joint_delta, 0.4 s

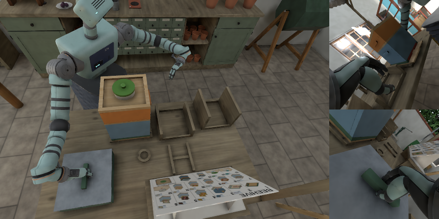R joints 34 42 42 74 105 -134 -17, 488 -531 104, 0 0 -100, 72 69 1, 16, tips 13 25 104, 20 53 105, 5 53 104. L joints 29 59 -4 96 145 -87 -40, 488 261 175, 8 -47 -88, -14 87 -48, 37, tips 12 -14 104, 20 -64 105, 5 -64 105. Torso joints 165. Base. Camera 861 -499 985, -26 51 -82, 82 56 8

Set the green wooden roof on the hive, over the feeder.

R499548469520572481569485t504531486i498484494m500485493 L498500501501500500499500t500500500i500501500m500500500
